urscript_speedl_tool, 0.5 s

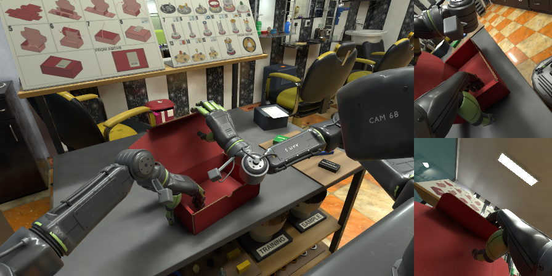R -37 304 641, -59 23 78, -15 -97 18, 60, tips 15 9 124, 21 84 126, 4 85 125, -13 85 122, -28 88 108. L -72 488 462, -2 100 -1, -81 -2 -58, 71, tips 15 -4 124, 20 -91 125, 4 -88 125, -13 -90 122, -27 -91 109. Base. Camera 1366, -2 49 87, 100 3 0

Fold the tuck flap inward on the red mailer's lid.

speedl(in_tool([-0.001, 0.018, -0.028, 0.07, 0.00, 0.00]), a=5) # right
rq_move(101) # right
set_thumb([0.000, 0.000, 0.000]) # right
set_index([0.001, 0.000, 0.000]) # right
set_middle([0.000, 0.000, 0.000]) # right
set_ring([0.000, 0.000, 0.000]) # right
set_little([0.000, 0.004, 0.000]) # right
speedl(in_tool([-0.001, 0.000, 0.001, -0.01, 0.00, 0.00]), a=5) # left
rq_move(59) # left
set_thumb([0.000, 0.000, 0.000]) # left
set_index([0.002, 0.004, 0.000]) # left
set_middle([0.002, -0.002, 0.001]) # left
set_ring([0.000, 0.000, 0.000]) # left
set_little([0.000, 0.000, 0.000]) # left
set_base([0.000, 0.000, 0.000])
